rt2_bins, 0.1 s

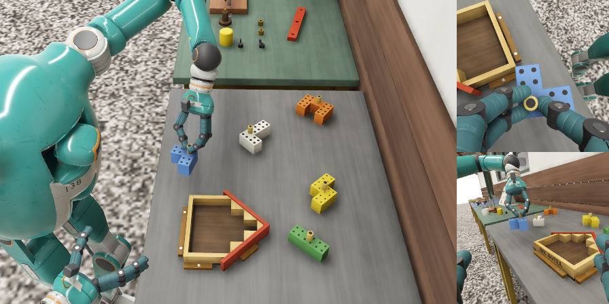R 360 -182 162, 13 99 -7, 99 -13 -6, 126, tips 0 -75 146, 12 74 147, -12 74 147. L 354 187 133, 1 -54 -84, -100 7 -5, 5, tips 0 12 145, 12 -10 147, -12 -11 146. Base. Camera 810 -619 1033, -28 65 -71, 92 39 0

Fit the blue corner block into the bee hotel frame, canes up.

0 128 128 128 128 128 128 0 128 128 128 128 128 128 128 128 128 133 125 129 128 129 139 255 128 128 128 128 128 128 128 128 128 128 128 128
